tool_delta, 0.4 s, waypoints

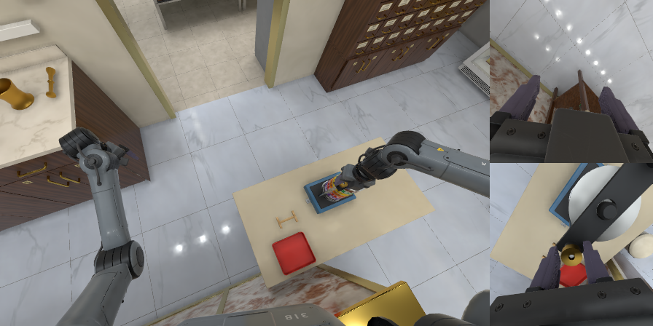R 384 704 187, 0 100 0, 95 0 -32, 37. L -465 677 244, 0 100 0, 49 0 87, 94. Base. Camera 1009, 0 93 36, 100 0 0

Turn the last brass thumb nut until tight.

R501500500500499396500 B500500500
